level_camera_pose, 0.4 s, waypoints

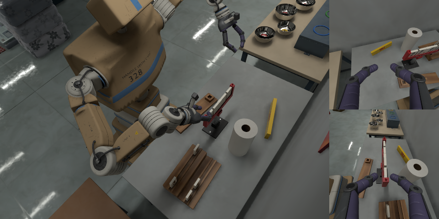R 79 774 494, 54 65 53, 73 -5 -68, 27, tips 0 -22 146, 0 22 147. L 259 725 795, 42 71 -56, -80 0 -60, 28, tips 0 23 146, 0 -22 146. Base. Camera 1706, -8 83 55, 99 10 0
R520694373554565553573495432027t500500500i500500500 L565681449542571444420500440028t500500500i500500500 B500500500

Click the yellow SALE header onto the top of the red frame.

R520693374554565553573495432027 L565681449542571443420500440028 B476544448
